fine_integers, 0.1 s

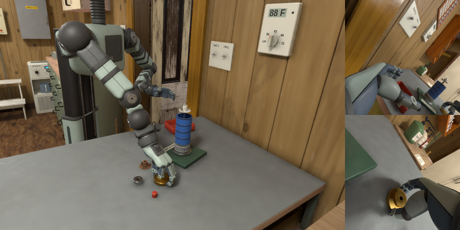R 544 -413 13, 0 0 -100, 93 -38 0, 48, tips 13 9 104, 19 70 105, 5 69 105, -8 34 51. L 369 60 132, 40 -92 -3, -92 -40 -1, 80, tips 12 7 104, 18 -86 105, 3 -85 105, -10 -86 102. Base. Camera 752 -984 470, -29 88 -37, 95 32 4
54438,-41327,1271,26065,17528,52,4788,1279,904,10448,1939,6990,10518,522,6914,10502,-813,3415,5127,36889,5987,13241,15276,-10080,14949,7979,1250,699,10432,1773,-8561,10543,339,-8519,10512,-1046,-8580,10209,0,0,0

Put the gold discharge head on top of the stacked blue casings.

54441,-41340,1515,26064,17525,54,3301,1377,3004,10097,1939,5943,10420,518,5715,10252,-813,3414,4930,36870,5976,13246,15275,-10088,14955,7941,1254,700,10458,1765,-8500,10552,344,-8585,10508,-1040,-8557,10203,11,2,-1
